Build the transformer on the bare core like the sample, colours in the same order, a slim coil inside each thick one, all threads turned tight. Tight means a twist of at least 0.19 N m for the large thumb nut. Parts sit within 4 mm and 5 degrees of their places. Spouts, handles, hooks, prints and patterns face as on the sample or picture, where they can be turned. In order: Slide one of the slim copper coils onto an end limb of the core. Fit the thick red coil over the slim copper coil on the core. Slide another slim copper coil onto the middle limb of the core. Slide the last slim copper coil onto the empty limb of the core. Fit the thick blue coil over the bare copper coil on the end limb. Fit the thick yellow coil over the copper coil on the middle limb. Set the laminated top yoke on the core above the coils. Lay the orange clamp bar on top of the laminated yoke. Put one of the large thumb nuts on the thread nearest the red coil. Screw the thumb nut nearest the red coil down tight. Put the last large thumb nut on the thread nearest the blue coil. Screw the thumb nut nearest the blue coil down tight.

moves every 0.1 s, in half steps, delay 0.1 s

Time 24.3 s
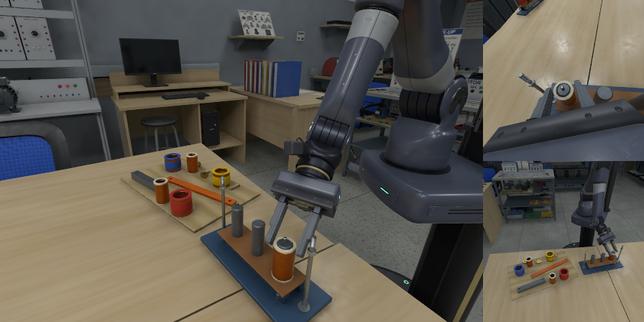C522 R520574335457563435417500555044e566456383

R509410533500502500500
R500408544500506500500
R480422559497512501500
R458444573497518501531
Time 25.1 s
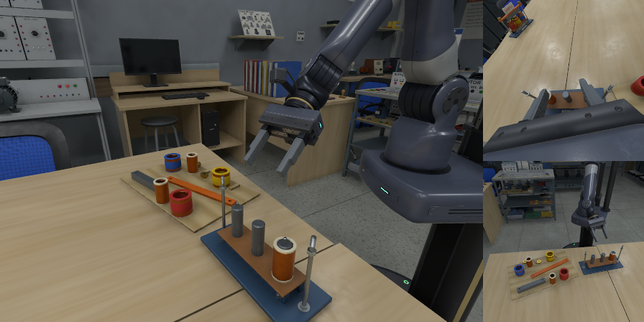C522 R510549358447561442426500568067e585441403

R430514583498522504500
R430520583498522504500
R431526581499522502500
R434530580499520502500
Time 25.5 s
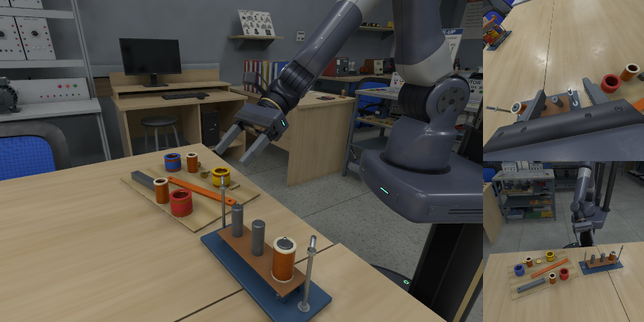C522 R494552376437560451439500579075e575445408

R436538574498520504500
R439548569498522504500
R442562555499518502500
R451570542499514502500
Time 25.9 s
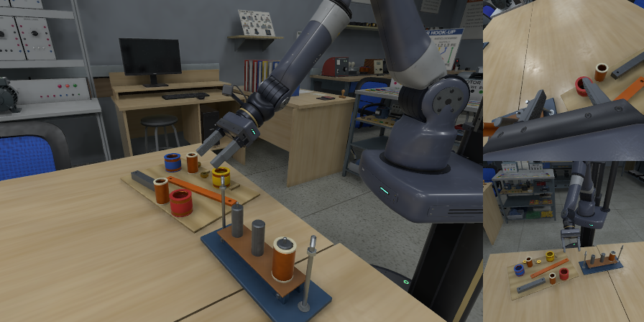C522 R479561393429558460452500587075e563453414

R465568524
R478560510
R488540501
R494526499
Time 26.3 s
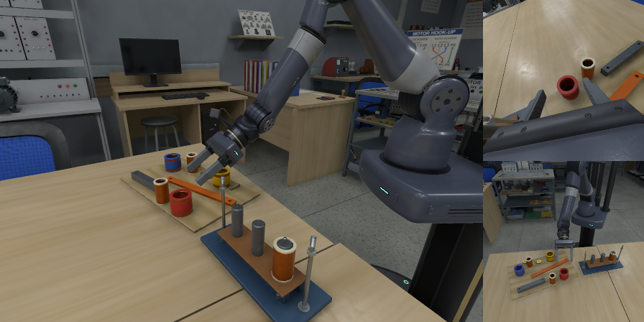C522 R471575399426558465457500590075e550465416

R499512497
hold
hold
hold
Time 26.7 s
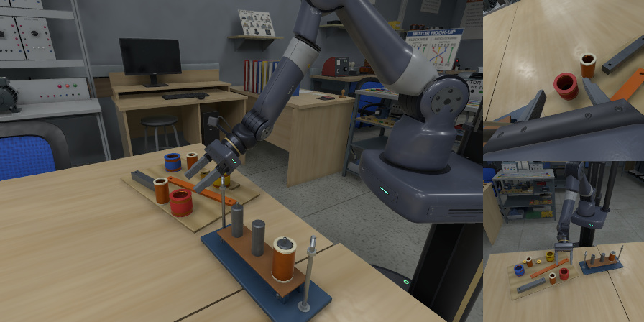C522 R470579398426557465457500590075e547468416

R495504498
R487512494
R480522491
R474528489
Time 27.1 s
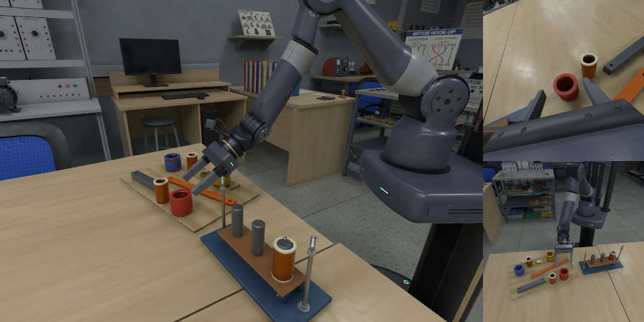C522 R468581397426558465457500590075e546470416

R476526489
R480520491
R487514494
R493510497
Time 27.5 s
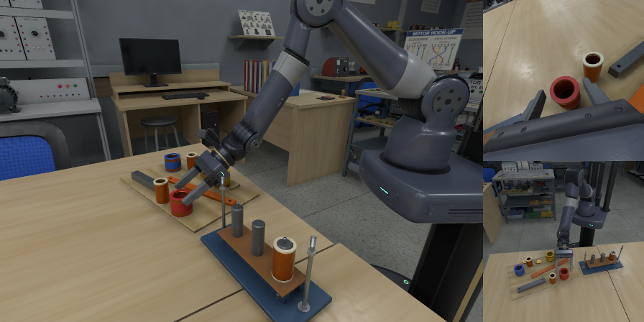C522 R462587395426558465457500590075e542476414

R498504499
hold
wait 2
R502498501500500500473
hold
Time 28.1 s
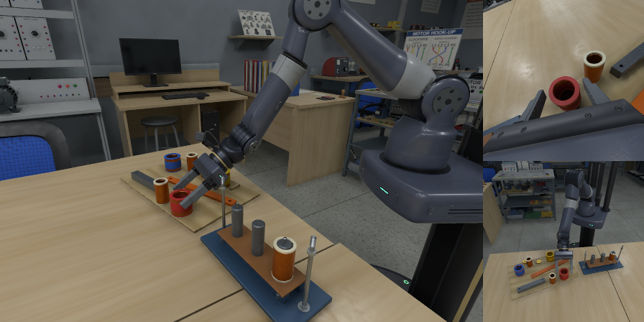C522 R462588395426558465457500590075e541478414

hold
hold
hold
hold
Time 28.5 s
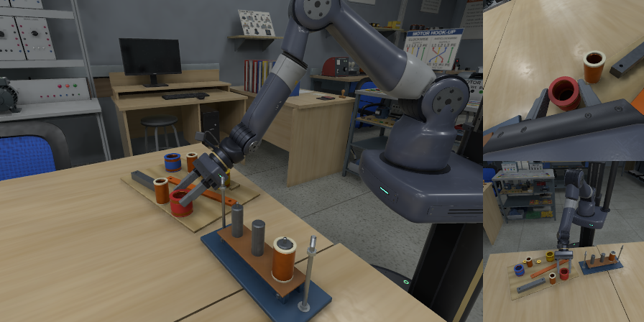C522 R462588395426558465457500590057e541478414

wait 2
R502482501
R502462501
R500432500
R502408501
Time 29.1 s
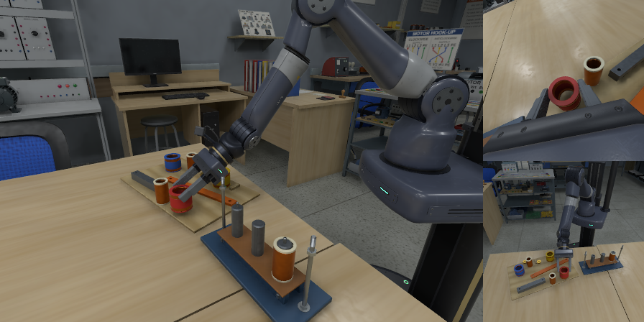C522 R462583395426558465457500590057e543475414

R503392499
R505390498
R515388491500496500500
R528394482500492500500
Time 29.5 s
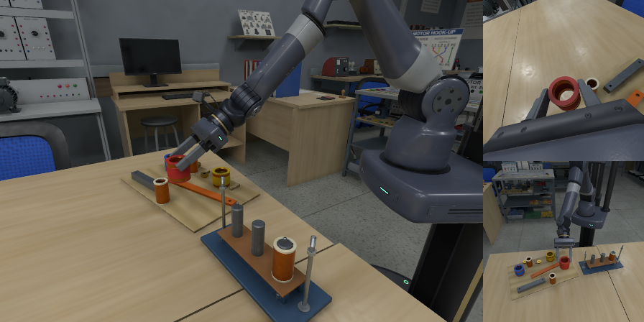C522 R462560394427558465457500590057e554460413

R549412469499488502500
R568434456499484502500
R583462443500484500500
R592486436500484500500
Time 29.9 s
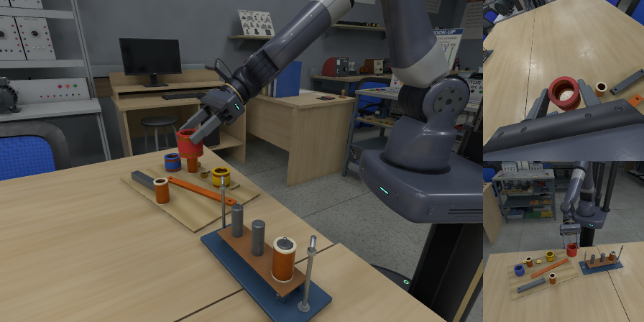C522 R474543386430558458448500586057e570448411

R594502437498484499500
R595508440498482499500
R596514438500482500500
R594518437499484502500
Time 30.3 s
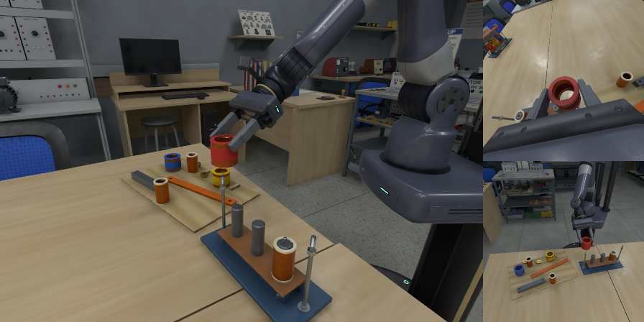C522 R495544372436558450438500578057e581442407

R594524437499484502500
R592528441500484500500
R591532440498484499500
R584534439498484499500
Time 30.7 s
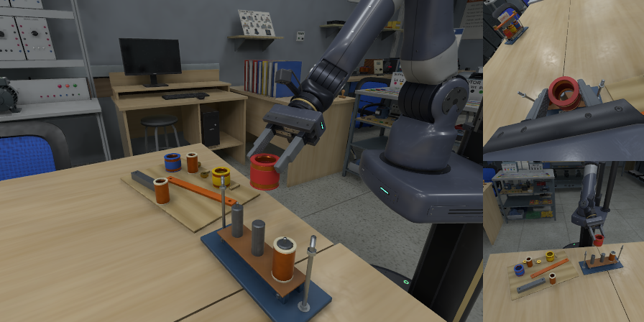C522 R515550359442558443429500571057e586441403

R567534442500486500500
R546530451500488500500
R523522464500492500500
R504514476500494500500
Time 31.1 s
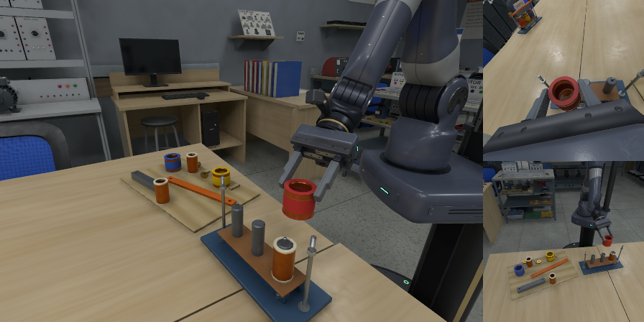C522 R527557347448558437423500564057e583443395

R499506488
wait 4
R501498503
hold
hold
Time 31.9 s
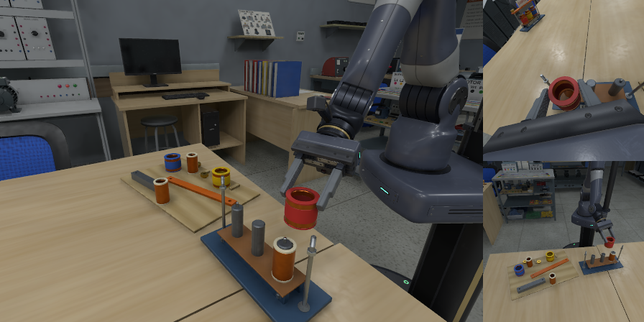C522 R527558344449558436422500562057e581444393

R493496492
R483498479497500501500
R472500464
R467502457
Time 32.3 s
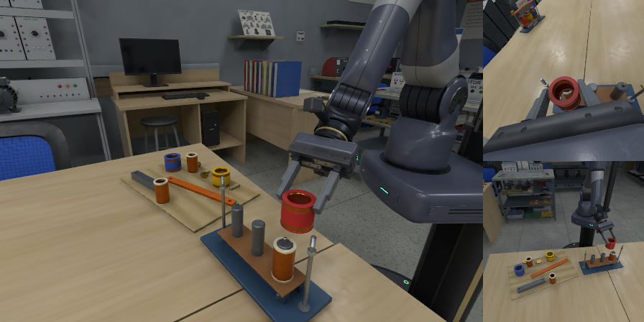C522 R524559341449557436422500562057e580445392

R473510468
R485518485
R495518496
R500516500
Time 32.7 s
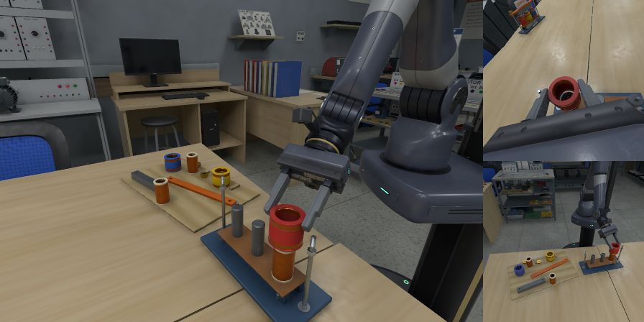C522 R519562335449557436422500562057e575449387

R501518503
R501524503
R501538503
R503550503
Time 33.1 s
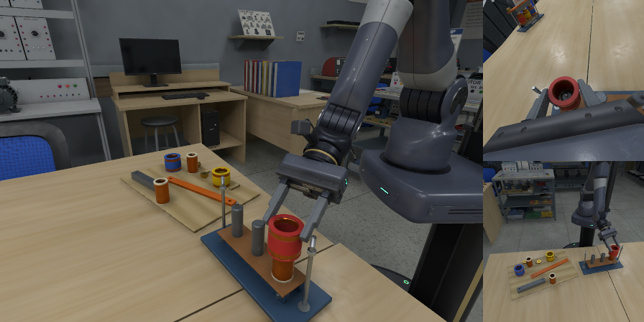C522 R519567335449557436422500562057e571452384

R503552503
R501546503
R502532501
R502518501
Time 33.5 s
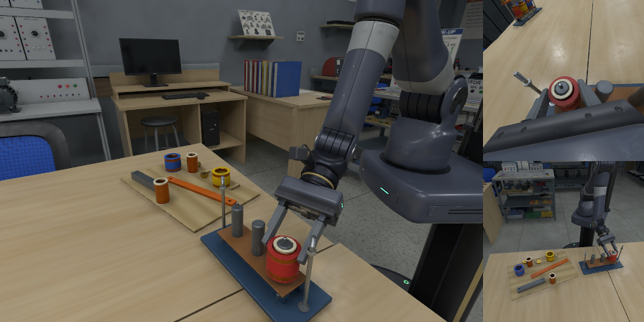C522 R519579335449557436422500562057e562461379

hold
R503500503
hold
hold
R501502503500500500510
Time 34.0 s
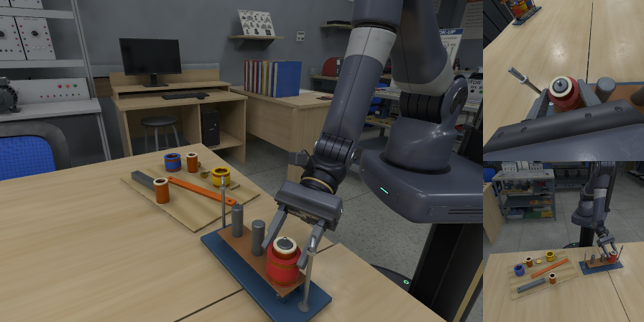C522 R519580335449557436422500562057e560463378

R501502503500500500505
hold
hold
hold
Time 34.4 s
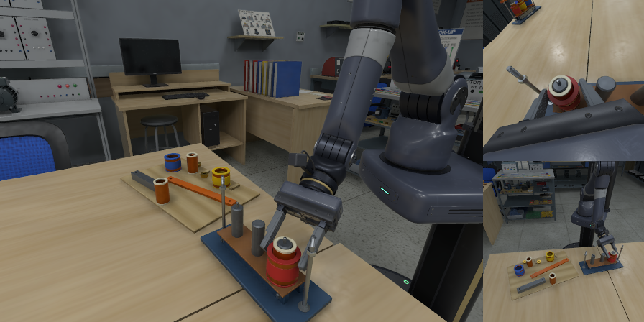C522 R519580335449557436422500562062e560463378

hold
R505484504
R507466508
R512442516
R515424524
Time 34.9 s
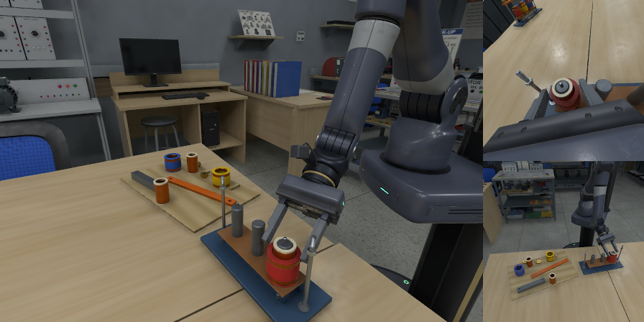C522 R520576336449557436422500562062e563460380

R512412536500502500500
R505414548500504500494
R490434572500508500500
R473464591500512500500
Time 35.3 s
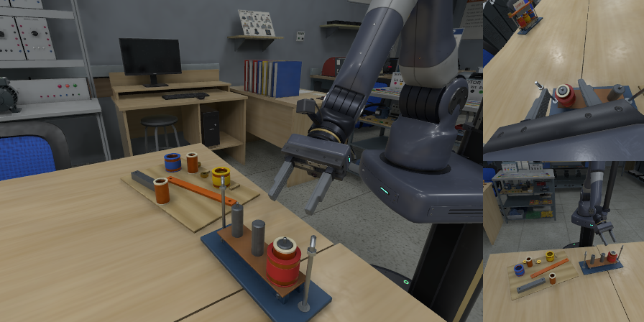C522 R522557345447557437423500564056e578446392

R460490598500516500500
R455506600500518500500
R454514598500518500500
R453514600499518502500
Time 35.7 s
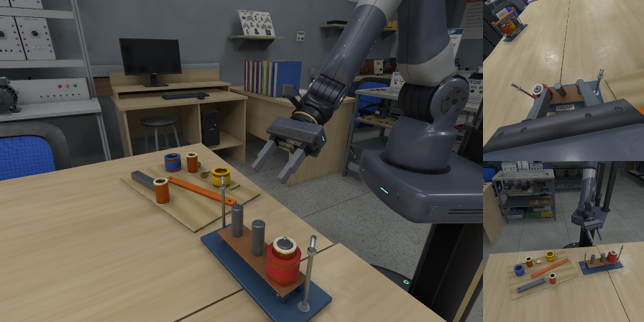C522 R513556366440557444431500573056e579443403

R455514600499518502500
R455516600500518500500
R454516598500518500500
R453514600500520500500
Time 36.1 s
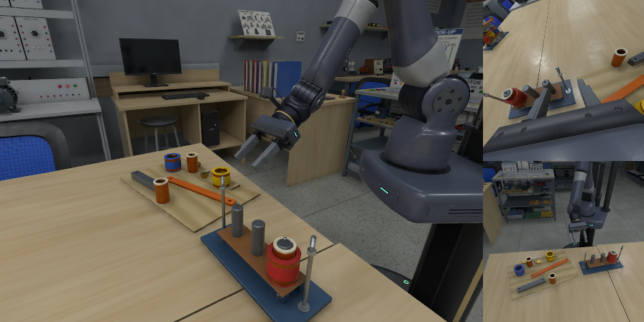C522 R503560388433557452441500581056e572447413

R455514600502520501500
R455514600501518503500
R456514599499518502500
R455514600500518500500
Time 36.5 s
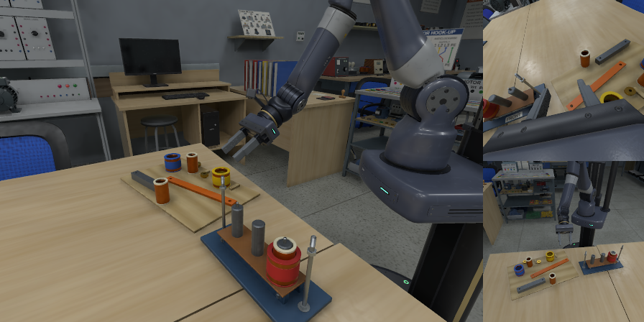C522 R493563409427556461453500588056e567451423

R456514599500518500500
R456516599500518500500
R458516599502520501500
R459514598502520501500
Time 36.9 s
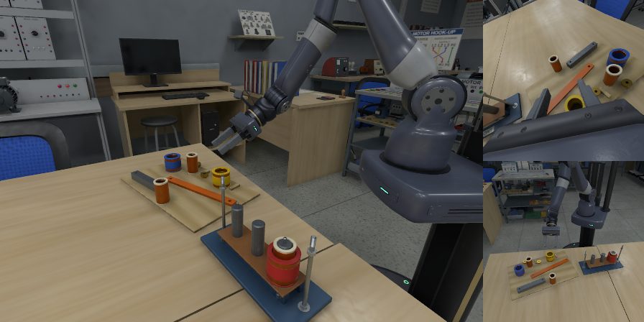C522 R483567431422556471465501594056e562457433

R455516596499518502500
R453518591499516502500
R457522573500514500500
R465522550502512501500
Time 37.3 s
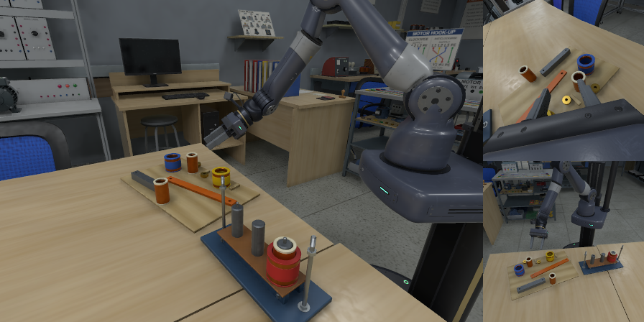C522 R473571451419555481478501597056e558464442

R473520527502510501500
R480516511500506500500
hold
R500502500500502500500
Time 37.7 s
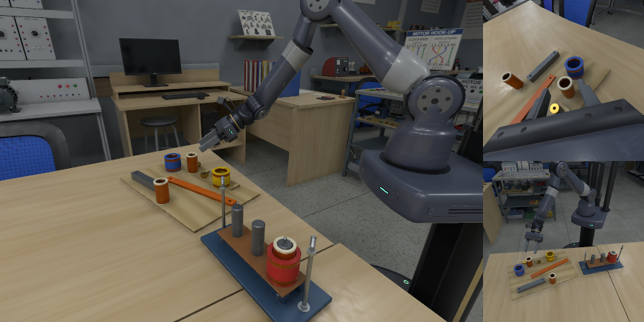C522 R467575457418556486483500599056e554470444

hold
hold
R495504498
R487512499
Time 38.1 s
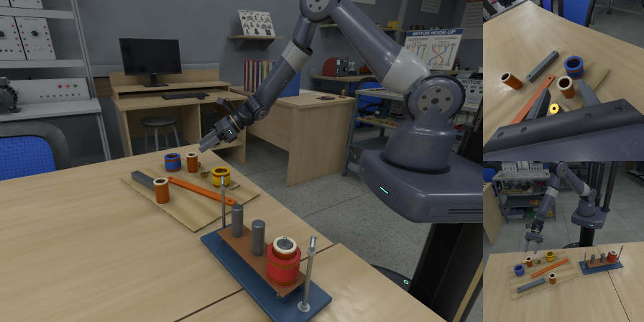C522 R467575457418556486484500599056e554470444

R477524496
R471532496
R472530494
R480524495
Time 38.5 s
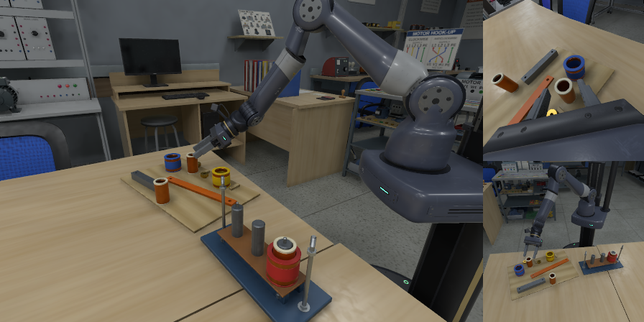C522 R462581456418556486484500599056e550476444

R486516496
R490510498
hold
hold
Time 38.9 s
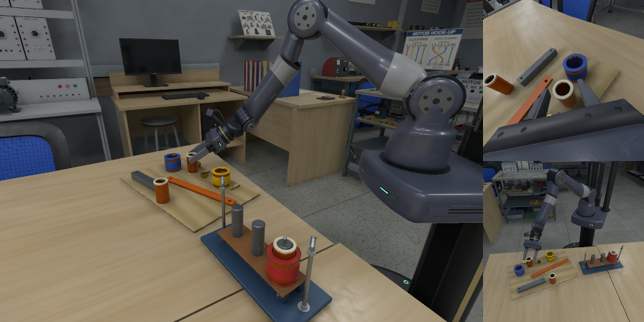C522 R458585455418556486484500599056e547480444

hold
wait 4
R503498499500500500474
hold
hold
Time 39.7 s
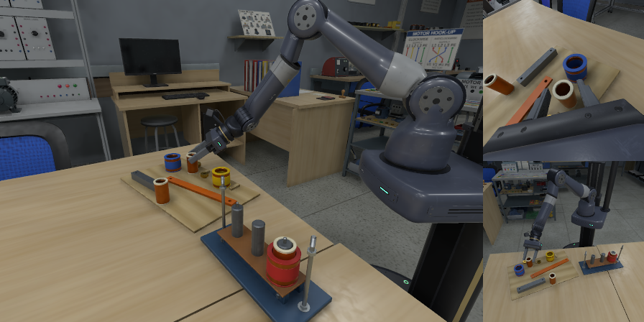C522 R459585455418556486484500599049e546480444

hold
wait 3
R502498501499500502490
hold
hold
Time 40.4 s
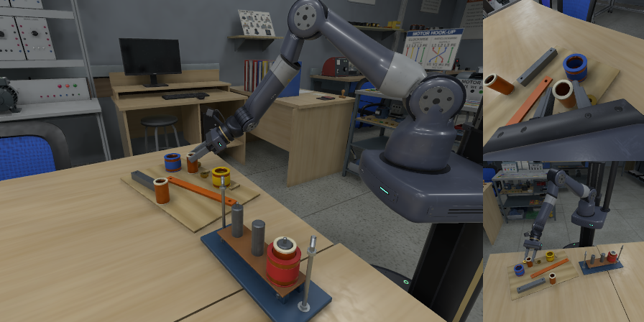C522 R459585455418555486484500599037e547480444

hold
hold
R502484501
R503466497
R511444485500498500500
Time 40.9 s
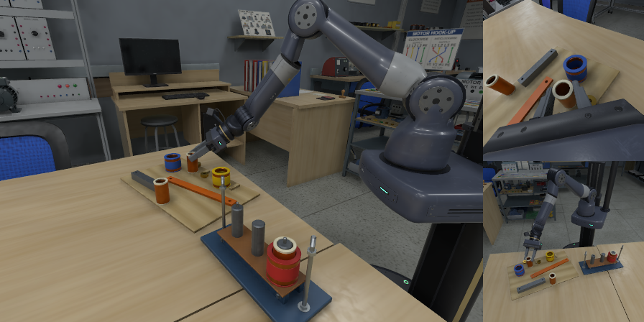C522 R459583455418555486484501599037e547480444

R524434467500496500500
R540440439502490501500
R552458418502482501500
R559470408500478500500
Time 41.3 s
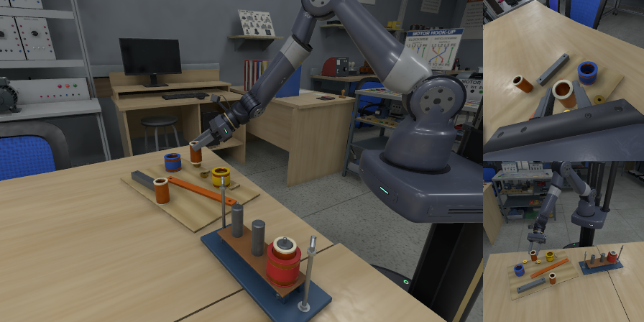C522 R465571446419555482478500598037e553468439

R560476404498476499500
R564476401500474500500
R563476403499474502500
R562478405499474502500
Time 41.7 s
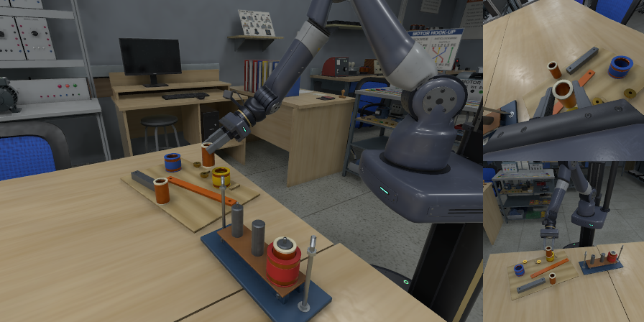C522 R478565425423556468462500592037e559459431

R563480403500474500500
R563480403500474500500
R565478404498474499500
R564478406498474499500
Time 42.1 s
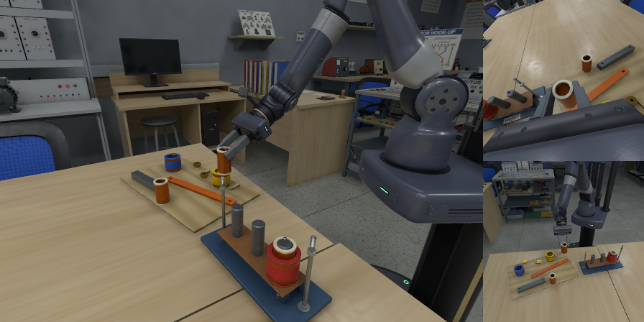C522 R492561404430556454445500583037e565452424

R564478406500474500500
R565478404500474500500
R564478406499476502500
R562478405497476501500
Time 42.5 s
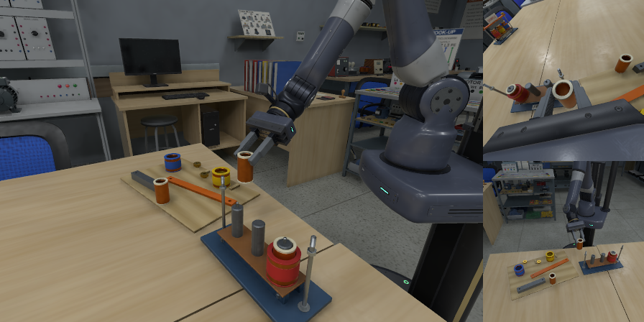C522 R505557383440556442430500572037e572447415

R557482407498476499500
R543490418500478500500
R528496432500482500500
R513504451498488499500
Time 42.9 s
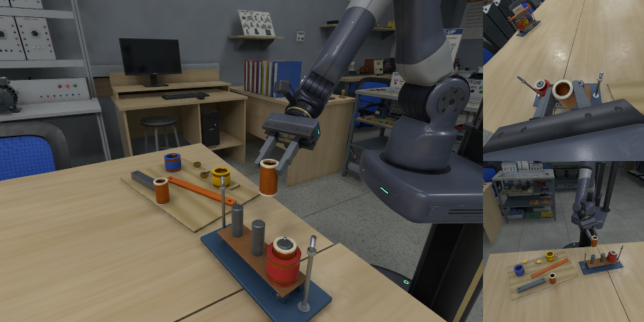C522 R516554364451556433419500559037e578444407

R501506472498492499500
R497504488
R499500497
hold
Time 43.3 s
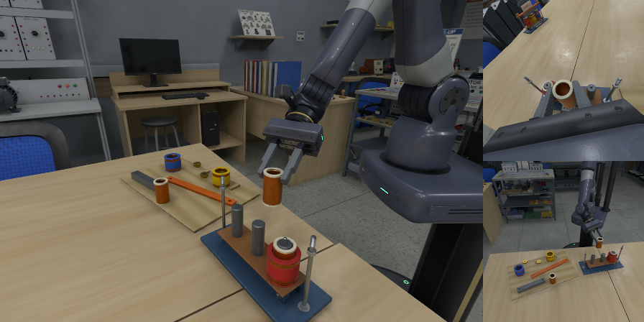C522 R516555358455555430416501555037e576445404

hold
hold
R501498503
R500498504
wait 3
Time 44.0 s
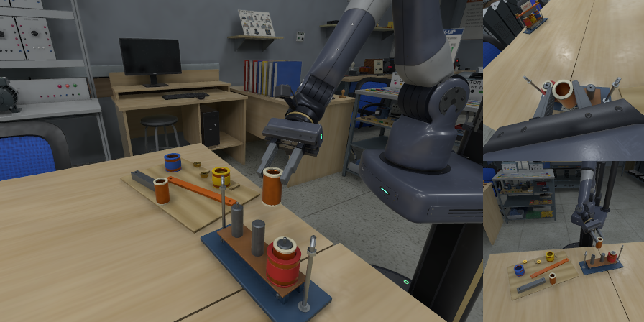C522 R516555358454555430417501555037e576445404

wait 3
R493498490
R485500476
R476500461
R474502455
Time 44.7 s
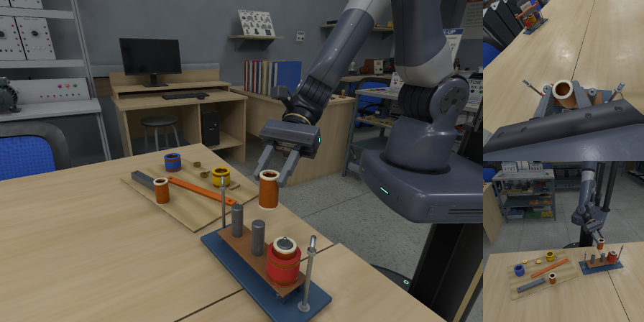C522 R514555355455556430416501555037e575446403

R479510464499500502500
R487518479
R494518493
R500516500
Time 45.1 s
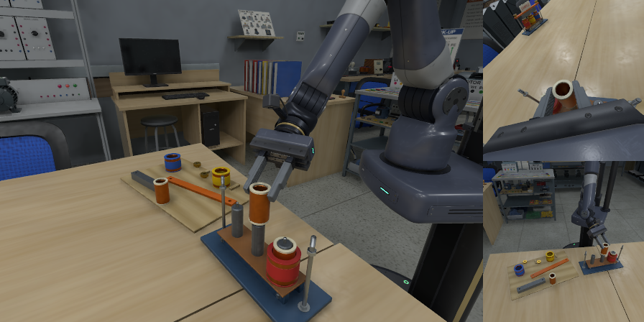C522 R509558348454555430417500555037e571449398

R503520503
R501526503
R502540501
R502552501
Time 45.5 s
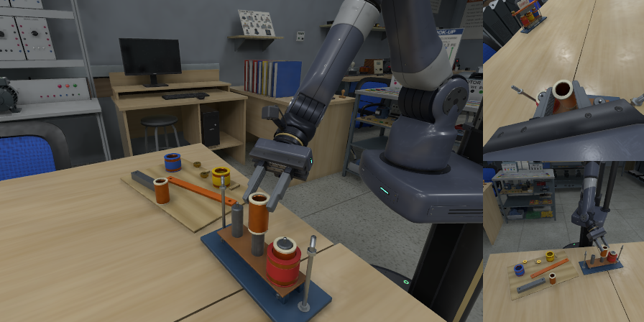C522 R509564348454555430417500555037e566452397

R501554503
R501546503
R501532503
R502518501
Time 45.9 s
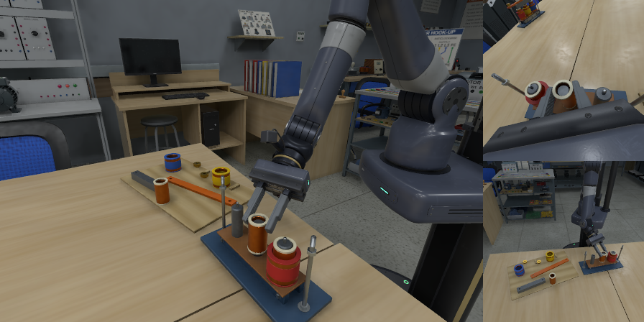C522 R509575348454555430416500555037e557460394

R504508502
hold
hold
R502502501501500498510
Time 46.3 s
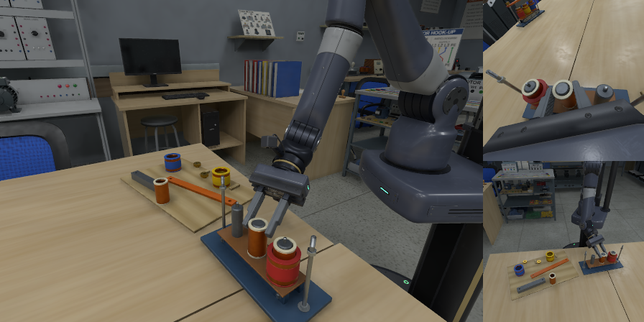C522 R509577348454555430417500555037e555463393

R502502501501500498507
hold
hold
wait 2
R504484506
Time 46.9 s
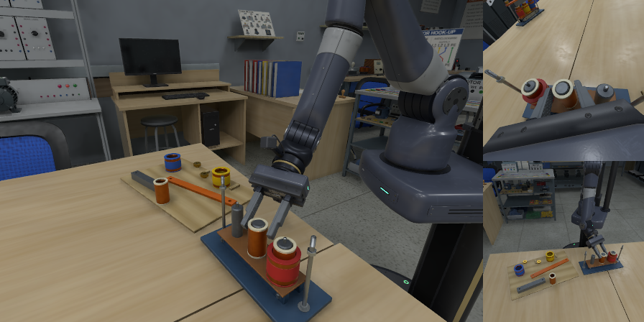C522 R509577348454555430417500555044e555463393

R508468512
R513444519
R513424525
R503414543499504502500
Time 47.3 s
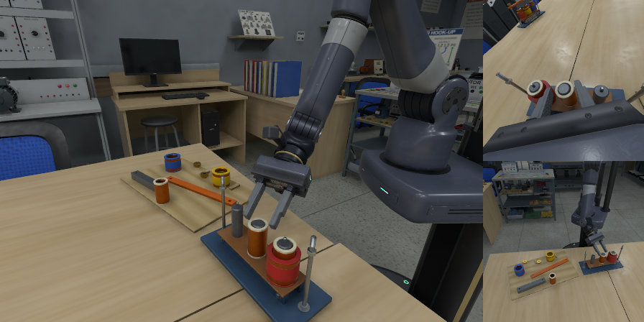C522 R511571350454555430417500555044e560457396

R486424555500510500511
R461444568500514500500
R439466578500518500500
R426488581500518500500
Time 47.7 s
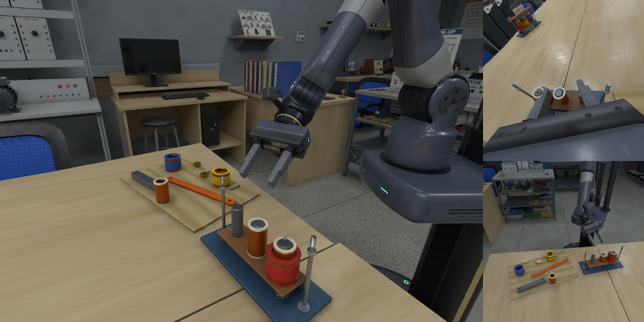C522 R507555361450555434420500560055e573447405

R422500581499520502500
R421510579499520502500
R424516578500520500500
R424522578500520500500
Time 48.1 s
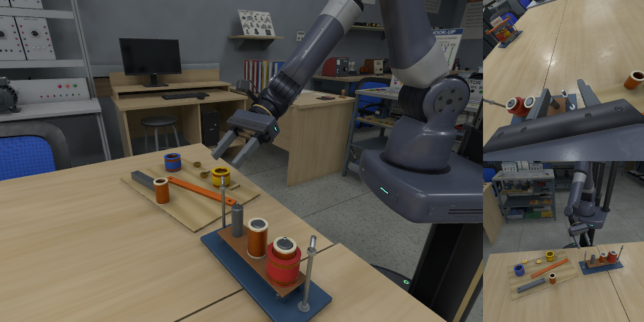C522 R491555379441555441430500571055e568449412

R426528577500520500500
R427534575499520502500
R428538573499522502500
R430542569502522501500
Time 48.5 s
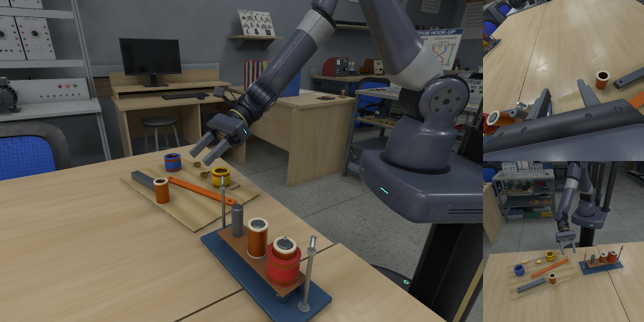C522 R474561395433555450441501581055e558457418

R433544562502518501500
R441542548499516502500
R453538532499514502500
R468526512500510500500
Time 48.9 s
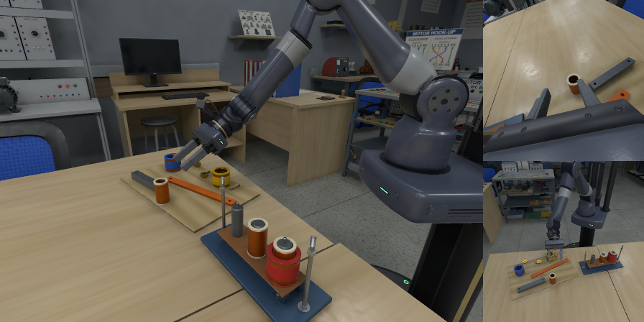C522 R459571409426554460452500588055e548468423

R479518502500506500500
R492508499
hold
hold
